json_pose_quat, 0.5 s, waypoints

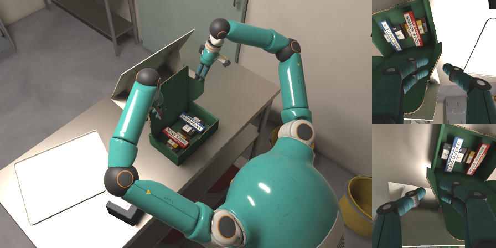R 516 -208 251, 18 11 -98, -26 96 6, 24, tips 0 -23 145, 12 17 146, -12 18 146. L 519 77 254, 19 -13 -97, 29 95 -7, 24, tips 0 24 145, 12 -18 147, -12 -17 147. Base. Camera -66 545 1158, 41 -46 -79, -75 -67 0
{"right": {"position": [0.516, -0.208, 0.251], "rotation": [0.097, -0.125, 0.986, 0.045], "gripper": 0.024, "thumb": [0.000, -0.023, 0.145], "index": [0.012, 0.017, 0.146], "middle": [-0.012, 0.018, 0.146]}, "left": {"position": [0.519, 0.077, 0.254], "rotation": [0.104, 0.145, 0.983, -0.050], "gripper": 0.024, "thumb": [0.000, 0.024, 0.145], "index": [0.012, -0.018, 0.147], "middle": [-0.012, -0.017, 0.147]}, "base": [0.000, 0.000, 0.000]}

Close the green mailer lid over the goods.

{"right": {"position": [0.529, -0.232, 0.300], "rotation": [-0.049, 0.123, 0.968, 0.215], "gripper": 0.030, "thumb": [0.000, -0.024, 0.145], "index": [0.012, 0.023, 0.147], "middle": [-0.012, 0.023, 0.146]}, "left": {"position": [0.534, 0.103, 0.303], "rotation": [-0.044, -0.109, 0.968, -0.222], "gripper": 0.030, "thumb": [0.000, 0.025, 0.145], "index": [0.012, -0.023, 0.147], "middle": [-0.012, -0.023, 0.147]}}
